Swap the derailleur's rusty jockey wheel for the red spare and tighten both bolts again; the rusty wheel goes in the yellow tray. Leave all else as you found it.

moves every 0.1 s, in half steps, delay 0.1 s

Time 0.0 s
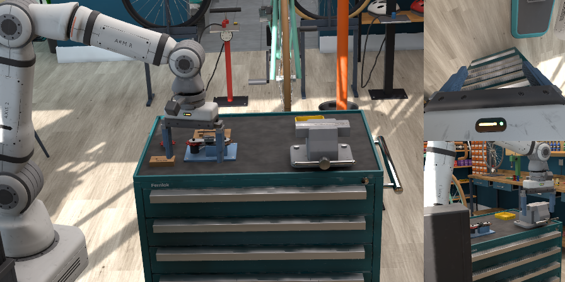C524 R483667606500600500405500531110e393585617

hold
B501500496
B505500486
B509500469
B514500451
R500500498 B518499434
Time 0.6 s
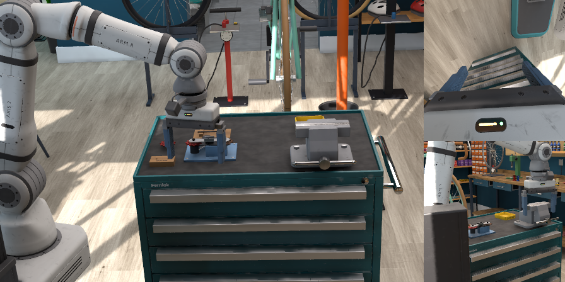C524 R484667605500600500406500534110e394585618

B521499419
B523499407
R500500498 B525499398
B526498392
B524499391
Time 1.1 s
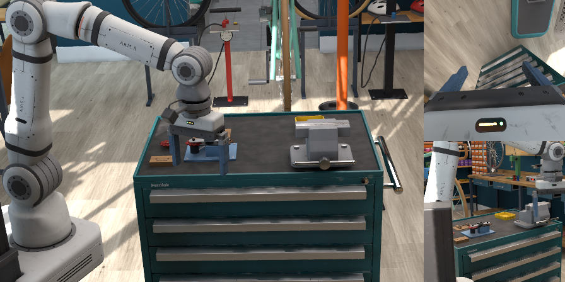C524 R486666591500600500415500553110e401585622

R498500498500502500500 B521499395
B520497404
R504502500500500500500 B516497417
B510499436
R492496501 B506497456
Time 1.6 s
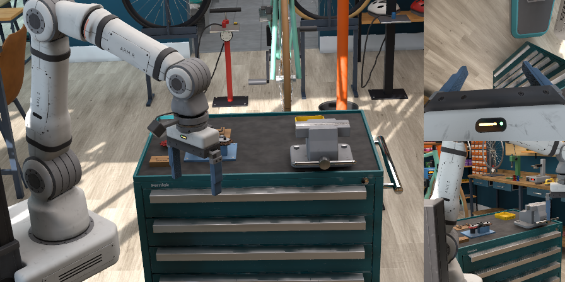C524 R484667575500600500429500571110e408585625

hold
hold
R496498502
R498498502
hold
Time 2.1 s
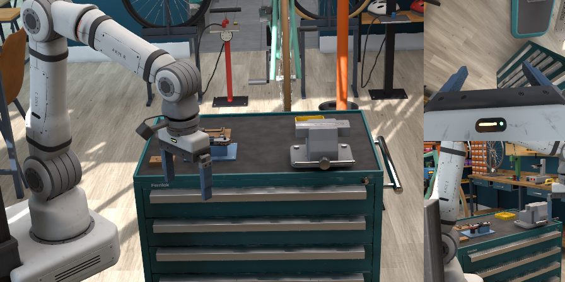C524 R480666569501600500434500575110e409585624

hold
hold
hold
hold
hold
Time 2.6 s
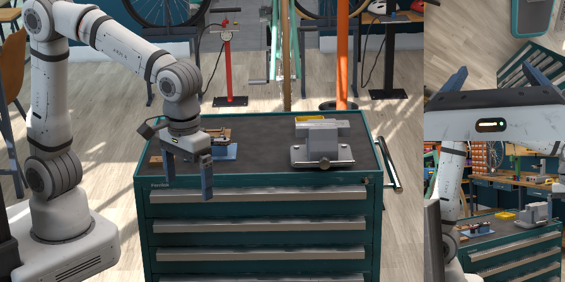C524 R481667570500600500434500575110e409585624

B500500500
R500508500e500508500
R500524500e500524500
R500540500e500538500
R500550500e502544500
R500552500e502544498
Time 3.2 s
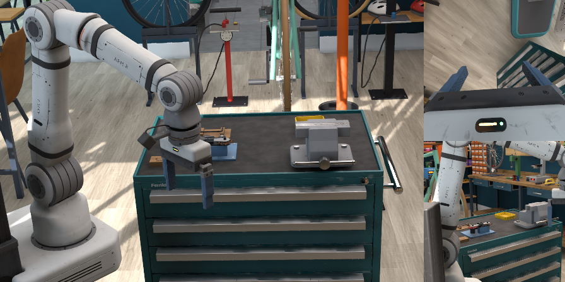C524 R481673570500600500434500575110e409589624

R500546500e500542500
R500534500e498542502
Re496530502
hold
hold
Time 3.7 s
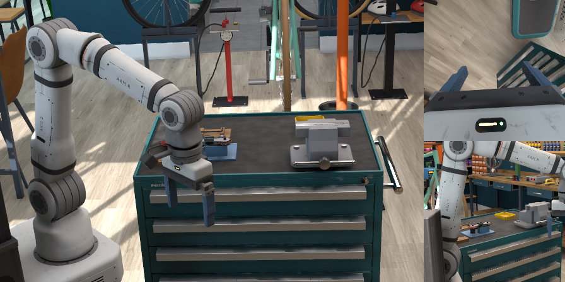C524 R481681570500600500434500575110e409600624

hold
hold
R518500518502490498460
R537500538501478496460
R554498558501466492460
R561496571503460490500
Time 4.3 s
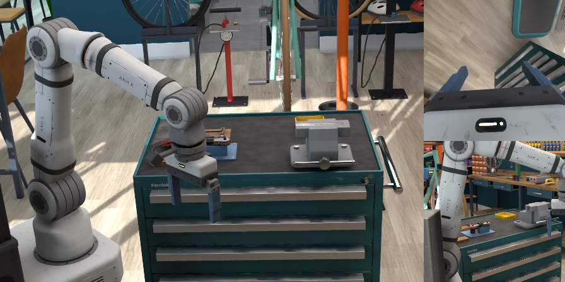C524 R484681573502600501429501570110e410600625

R565496583505456489460
R563496589505454489460
R560496593504454487460
R554496596504454487460
R550496599505454489460
